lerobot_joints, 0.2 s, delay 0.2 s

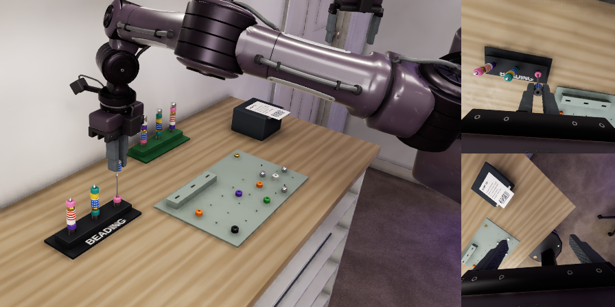R joints 138 24 -136 78 -80 47 155, 555 -229 1209, 0 0 -100, -43 -90 0, 110. L joints 107 48 -123 64 -77 18 128, 566 434 1009, 0 0 -100, 41 -91 0, 14. Torso joints 790. Base. Camera -205 831 1509, 65 -59 -47, -62 -77 11
{"right_j1.pos": 138.4, "right_j2.pos": 23.5, "right_j3.pos": -136.0, "right_j4.pos": 77.8, "right_j5.pos": -79.8, "right_j6.pos": 46.6, "right_j7.pos": 155.5, "right_grip.pos": 100, "left_j1.pos": 107.4, "left_j2.pos": 48.5, "left_j3.pos": -122.6, "left_j4.pos": 63.7, "left_j5.pos": -77.4, "left_j6.pos": 18.5, "left_j7.pos": 128.0, "left_grip.pos": 13, "t1.pos": 789.7, "forward.pos": 0.0, "left.pos": 0.0, "turn_left.pos": 0.0}

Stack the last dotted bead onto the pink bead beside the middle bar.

{"right_j1.pos": 138.4, "right_j2.pos": 23.5, "right_j3.pos": -136.0, "right_j4.pos": 77.7, "right_j5.pos": -79.8, "right_j6.pos": 46.6, "right_j7.pos": 155.4, "right_grip.pos": 100, "left_j1.pos": 102.2, "left_j2.pos": 48.4, "left_j3.pos": -121.8, "left_j4.pos": 62.6, "left_j5.pos": -72.9, "left_j6.pos": 17.1, "left_j7.pos": 128.7, "left_grip.pos": 0, "t1.pos": 789.8, "forward.pos": 0.0, "left.pos": -0.1, "turn_left.pos": 0.0}
